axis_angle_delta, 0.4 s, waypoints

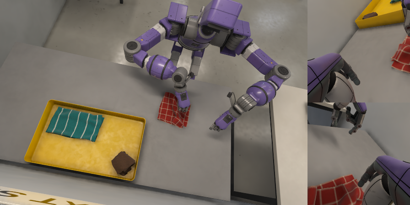R 522 -38 899, 0 0 -100, 84 54 0, 30, tips 15 16 124, 15 78 125, 6 44 74, -10 40 66. L 596 163 916, 0 -1 -100, -83 56 -1, 27, tips 15 -17 125, 15 -76 125, 6 -43 74, -10 -40 66. Base. Camera 939 -240 1882, -38 4 -93, -20 97 12

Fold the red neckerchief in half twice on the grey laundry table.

right position: 3.7 4.3 -1.1; rotation: -0.01 -0.01 -1.00 26.3; thumb: 0.0 -0.1 0.0; index: 0.0 0.0 0.0; middle: 0.0 0.0 0.0; ring: 0.0 0.0 0.0
left position: -0.5 3.4 0.1; rotation: 0.03 0.08 1.00 3.7; gripper: 2.7; thumb: 0.0 0.0 0.0; index: 0.0 -0.1 0.0; middle: 0.0 0.0 0.0; ring: 0.0 0.0 0.1
base: 0.0 0.0 0.0
